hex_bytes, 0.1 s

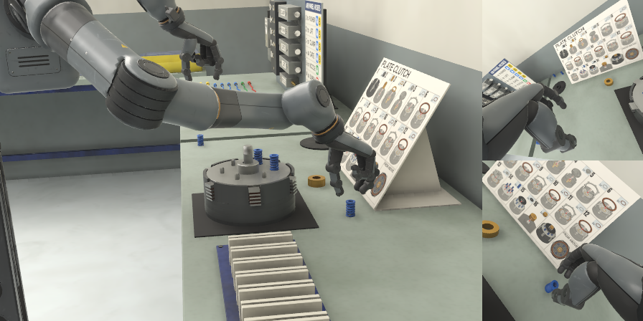R 208 430 1184, 0 100 0, 94 0 35, 31, tips 17 23 123, 26 70 125, 6 71 124, -13 40 67. L -104 229 1466, 0 100 0, -85 0 -52, 35, tips 17 -11 124, 27 -81 125, 6 -44 75, -13 -40 67. Base. Camera 493, -1 29 96, 100 4 0

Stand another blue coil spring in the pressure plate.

7FE802835800800800AC9800800800800800800800800800800800800800800800800800800A2F800800800800800800800800800800800800800800800
